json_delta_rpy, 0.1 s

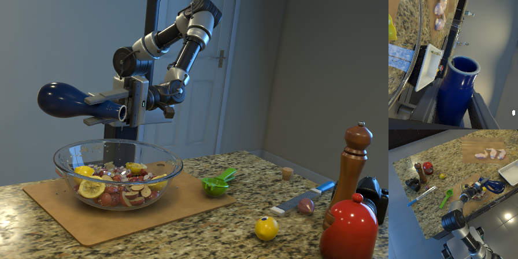R 511 -403 231, 17 -98 -10, 14 -7 99, 45. Camera 1495 -885 513, -74 62 -27, 61 78 12

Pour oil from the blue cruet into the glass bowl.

{"arm": {"position": {"x": -0.9, "y": -0.2, "z": -3.1}, "rotation": {"roll": 0.9, "pitch": -2.6, "yaw": -0.3}, "grip": 0.27}}
